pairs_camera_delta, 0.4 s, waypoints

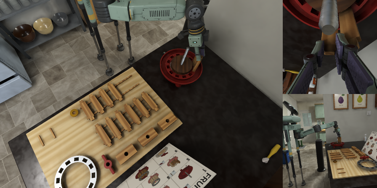R 287 -192 760, 37 53 77, 38 -84 40, 19. Base. Camera 1551, 0 -41 -91

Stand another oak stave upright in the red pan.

position x=+0 y=+1 z=+3 rotation rx=+0.2 ry=+0.3 rz=-0.6 grip=-19 | base forward=+0 left=+0 turn_left=+0.0
